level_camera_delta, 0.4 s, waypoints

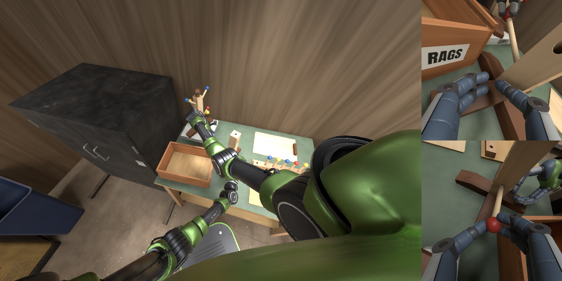R 26 750 559, 50 77 -39, -18 -35 -92, 14, tips 0 -15 144, 12 16 146, -12 16 146. L 99 820 430, -23 40 89, 79 -45 41, 9, tips 0 14 145, 12 -13 147, -12 -12 147. Camera 882, 0 80 60, 100 0 0

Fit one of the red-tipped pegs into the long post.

R505502497500500500486t500522490i500483493m500480492 L498510499500500499508t500500500i500500499m500484504
